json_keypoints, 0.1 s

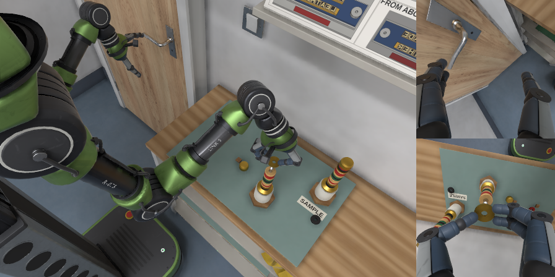R 486 -405 1061, 1 -5 -100, -25 97 -5, 22, tips 0 -21 129, 12 19 131, -12 18 131. L 530 258 1037, 64 10 -76, -61 -53 -59, 126, tips 0 75 145, 12 -74 147, -12 -74 147. Base. Camera 80 -552 1775, 39 39 -83, 68 -73 -2
{"right": {"points": [484.1, -398.6, 1180.7, 491.2, -425.2, 1062.0, 480.5, -384.6, 1059.8], "thumb": [0.0, -20.6, 129.4], "index": [11.5, 18.6, 131.0], "middle": [-11.5, 18.4, 131.1]}, "left": {"points": [452.8, 246.1, 1128.1, 485.4, 219.3, 994.1, 574.7, 296.7, 1080.0], "thumb": [0.0, 75.2, 145.4], "index": [11.5, -74.1, 146.5], "middle": [-11.5, -74.1, 146.5]}, "base": [0.0, 0.0, 0.000]}

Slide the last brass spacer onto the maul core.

{"right": {"points": [480.8, -399.5, 1168.1, 486.1, -419.0, 1049.0, 479.2, -392.6, 1047.5], "thumb": [0.0, -5.7, 120.1], "index": [11.5, 8.4, 125.7], "middle": [-11.5, 8.2, 125.7]}, "left": {"points": [452.5, 246.0, 1128.4, 485.1, 219.2, 994.4, 574.4, 296.7, 1080.3]}, "base": [0.1, 0.0, 0.000]}
